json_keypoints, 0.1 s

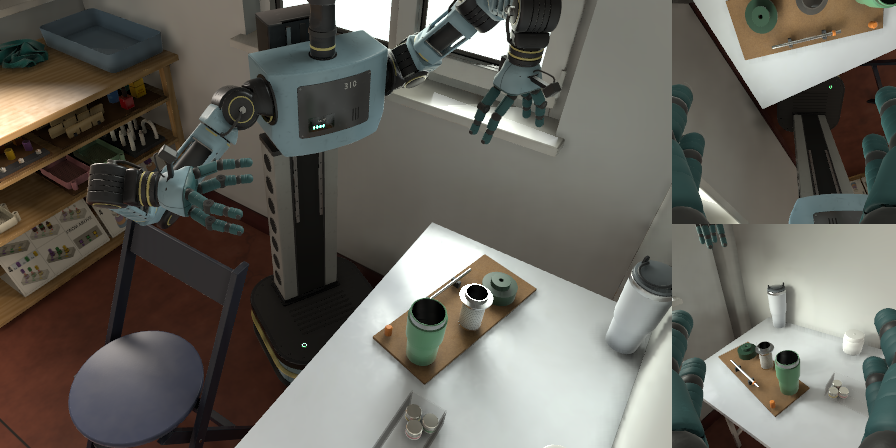R 455 -357 470, 47 88 -7, 88 -47 -5, 112, tips 19 -66 131, 19 66 131, -19 66 131, -19 -66 131. L 510 176 491, 0 0 -100, 0 -100 0, 112, tips 19 66 131, 19 -66 131, -19 -66 131, -19 66 131. Base. Camera 1186 -558 1066, -66 35 -67, 46 89 1
{"right": {"points": [398.8, -462.5, 478.6, 397.3, -325.8, 473.4, 513.1, -388.2, 466.8], "thumb": [18.6, -65.8, 131.2], "index": [18.6, 65.7, 131.2], "middle": [-18.6, 65.7, 131.2], "ring": [-18.6, -65.7, 131.2]}, "left": {"points": [510.6, 175.6, 610.6, 510.2, 109.8, 490.6, 510.2, 241.5, 490.7], "thumb": [18.6, 66.1, 131.0], "index": [18.6, -66.1, 131.0], "middle": [-18.6, -66.1, 131.0], "ring": [-18.6, 66.1, 131.0]}, "base": [0.0, 0.0, 0.000]}

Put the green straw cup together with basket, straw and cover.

{"right": {"points": [398.3, -463.4, 478.5, 396.8, -326.7, 473.4, 512.6, -389.1, 466.9]}, "left": {"points": [509.8, 174.7, 611.1, 509.7, 108.9, 491.0, 509.8, 240.6, 491.1]}, "base": [29.0, 17.5, -0.030]}
